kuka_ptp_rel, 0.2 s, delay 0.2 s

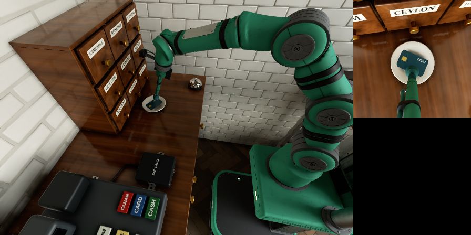R joints 20 18 18 76 -16 61 143, 691 -226 70, 28 -10 -95, 0 -99 10, 40. Torso joints 531. Camera 456 354 634, 14 -63 -76, -98 -19 -2

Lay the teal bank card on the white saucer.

PTP_REL {A1 0.00, A2 -7.53, A3 2.81, A4 6.99, A5 2.75, A6 -9.34, A7 2.47}
